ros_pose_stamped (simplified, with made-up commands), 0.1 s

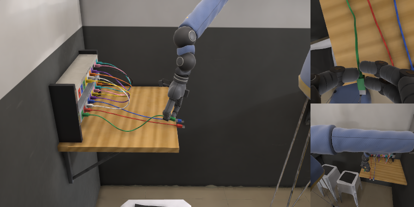R 536 -432 941, 25 6 -97, -34 -93 -14, 3, tips 0 -17 159, 15 4 160, -15 14 160. Base. Camera 593 594 1557, 0 -88 -47, -100 -1 1
pose: {position: {x: 0.5361, y: -0.4322, z: 0.9413}, orientation: {x: -0.976, y: 0.179, z: -0.117, w: 0.050}}
gripper: {position: 0.0031}
thumb: {thumb_x: 0.0000, thumb_y: -0.0167, thumb_z: 0.1586}
index: {index_x: 0.0152, index_y: 0.0037, index_z: 0.1595}
middle: {middle_x: -0.0152, middle_y: 0.0141, middle_z: 0.1603}
base: {forward: 0.0000, left: 0.0000, turn_left: 0.000}

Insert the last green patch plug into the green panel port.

pose: {position: {x: 0.5611, y: -0.4347, z: 0.9754}, orientation: {x: -0.945, y: 0.310, z: -0.096, w: 0.033}}
gripper: {position: 0.0000}
thumb: {thumb_x: 0.0000, thumb_y: -0.0097, thumb_z: 0.1546}
index: {index_x: 0.0152, index_y: -0.0011, index_z: 0.1576}
middle: {middle_x: -0.0152, middle_y: 0.0072, middle_z: 0.1575}
base: {forward: -0.0001, left: 0.0000, turn_left: 0.000}
